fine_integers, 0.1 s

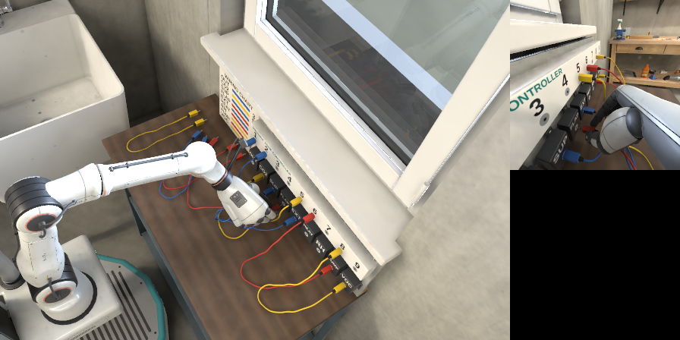R 689 -168 74, 57 -4 -82, -7 -100 0, 1, tips 22 52 176, 22 83 178, 10 64 89, -14 62 79, -31 60 72. Base. Camera 226 -631 1248, 35 43 -83, 83 -56 7
68931,-16844,7445,29725,-1109,9406,60,2229,5160,17616,2235,8326,17788,959,6373,8875,-1401,6166,7920,-3113,5963,7217,0,0,0

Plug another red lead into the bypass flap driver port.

69088,-16799,7465,29701,-1147,9473,0,2250,5933,17347,2350,7475,17544,951,6387,8886,-1437,6138,7939,-3058,5960,7228,3,-1,-2
